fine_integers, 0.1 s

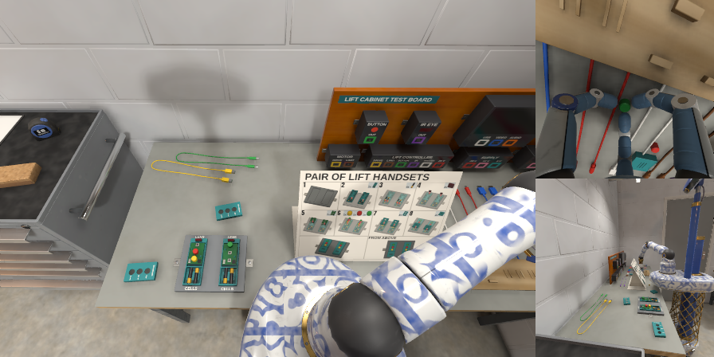R 313 -526 4, 1 1 -100, 19 98 1, 23, tips 0 -20 132, 17 9 132, -17 10 132. Base. Camera 12 151 795, 58 0 -82, 0 -100 0
31260,-52595,401,3072,31224,180,2279,0,-1966,13237,1662,948,13238,-1684,962,13235,0,0,0

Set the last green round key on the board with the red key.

31313,-52505,104,3072,31228,178,2262,0,-1975,13239,1673,949,13232,-1677,910,13281,-11,-15,1
